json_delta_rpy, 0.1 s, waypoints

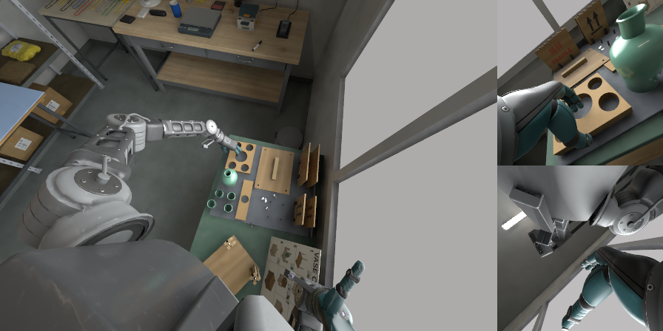R 255 -161 636, 67 20 72, -68 -23 70, 96, tips 15 -12 123, 21 106 124, 4 106 125, -13 107 122. L 429 412 59, 1 0 -100, -54 84 0, 55, tips 15 -12 124, 24 -82 125, 6 -82 125, -10 -40 66. Base. Head 45 69. Camera 200 40 943, 26 26 -93, 71 -71 0

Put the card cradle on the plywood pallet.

{"right": {"position": {"x": 0.0, "y": -0.1, "z": 0.1}, "rotation": {"roll": -0.1, "pitch": 0.8, "yaw": 0.1}, "thumb": {"thumb_x": 0.0, "thumb_y": 0.1, "thumb_z": 0.0}, "index": {"index_x": 0.0, "index_y": -0.1, "index_z": 0.0}, "middle": {"middle_x": 0.0, "middle_y": -0.1, "middle_z": 0.0}, "ring": {"ring_x": 0.0, "ring_y": -0.1, "ring_z": 0.0}}, "left": {"position": {"x": 0.7, "y": -0.7, "z": -19.0}, "grip": 0.57, "thumb": {"thumb_x": 0.0, "thumb_y": 0.1, "thumb_z": 0.0}, "index": {"index_x": 0.0, "index_y": 0.4, "index_z": 0.0}, "ring": {"ring_x": -0.1, "ring_y": -0.5, "ring_z": -0.8}}, "base": {"forward": 0.0, "left": -0.1, "turn_left": 0.0}, "head": {"pan": -1.0, "tilt": -0.1}}
